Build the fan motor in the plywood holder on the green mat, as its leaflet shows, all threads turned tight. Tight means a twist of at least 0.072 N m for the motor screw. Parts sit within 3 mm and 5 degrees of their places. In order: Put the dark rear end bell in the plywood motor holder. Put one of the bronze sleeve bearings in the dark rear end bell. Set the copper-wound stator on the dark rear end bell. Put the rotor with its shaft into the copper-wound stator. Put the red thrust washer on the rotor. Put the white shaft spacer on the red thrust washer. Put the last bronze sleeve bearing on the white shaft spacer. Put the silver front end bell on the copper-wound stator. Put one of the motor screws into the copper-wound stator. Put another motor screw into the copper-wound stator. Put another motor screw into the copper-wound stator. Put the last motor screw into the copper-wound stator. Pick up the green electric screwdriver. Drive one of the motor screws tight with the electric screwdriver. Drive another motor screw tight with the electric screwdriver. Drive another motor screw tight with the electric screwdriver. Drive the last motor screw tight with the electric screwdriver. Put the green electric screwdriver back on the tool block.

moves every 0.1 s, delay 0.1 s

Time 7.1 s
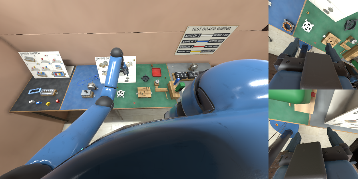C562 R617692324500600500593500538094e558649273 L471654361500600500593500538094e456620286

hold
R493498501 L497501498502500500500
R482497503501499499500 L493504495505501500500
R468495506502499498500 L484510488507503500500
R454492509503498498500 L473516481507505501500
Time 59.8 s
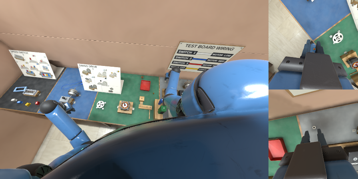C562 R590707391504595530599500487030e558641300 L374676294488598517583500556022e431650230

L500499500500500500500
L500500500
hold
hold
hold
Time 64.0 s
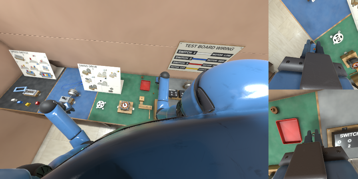C562 R560701372504595531599500488013e545650277 L373675294488598517583500556022e430650231

R458488470499499501500
R458488469499498501500
R459487469
R459487470
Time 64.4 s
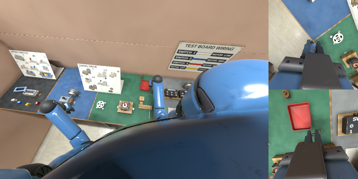C562 R541695359503595531599500490013e542652263 L373675294488598517583500556022e430650230

R458487470500499500500
R458487470
R458487470500499501500
R458488469
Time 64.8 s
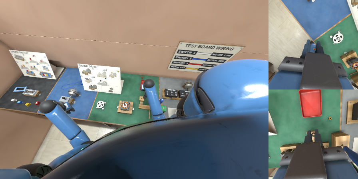C562 R523689346504595531600499491013e543652254 L373675294488598517583500556022e430650231

R459488470499499501500
R462488472
R465489475499499500500
R473492481
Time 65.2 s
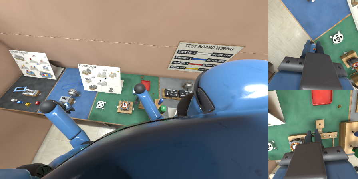C562 R506683333503595531600500491013e547651251 L373675294488598517583500556022e430650231

R483495488500499501500
R492498495
hold
hold
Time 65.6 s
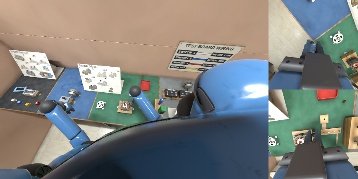C562 R500681329502595531600500492013e547651252 L373676294488598517583500556022e431650230

hold
B501503496
R499500499 B503513486
B505527473
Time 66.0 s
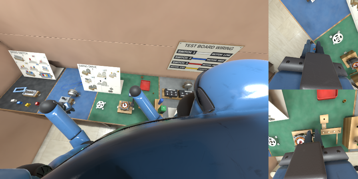C562 R499681329502595531600501493013e547651253 L373675294488598517583500556022e430650230

B508539461
R494499499500500499500 B510546453
B511550449
B511549450
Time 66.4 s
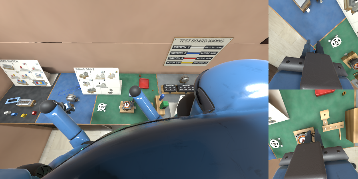C561 R499681329502595531600500493013e549651255 L373675294488598517583500556022e433650230

B510542455
B508532465
B504520478
hold
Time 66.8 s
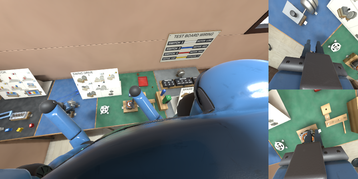C562 R500681329503595531600500493013e550651253 L374676294489598517583500556022e433650230

hold
hold
hold
hold
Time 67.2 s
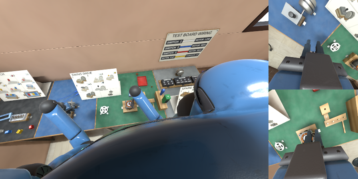C562 R499681329502595531600500493013e546651253 L373675294488598517583500556022e430650231

hold
hold
hold
hold
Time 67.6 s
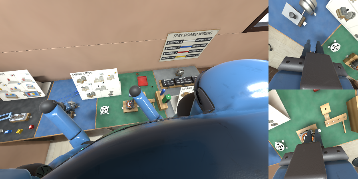C562 R500681329502595531600500493013e548651253 L374676294488598517583500556022e431650230

R494499494500497500500
R485499487500493500500
R477499481501489500500
R473499478501487500500
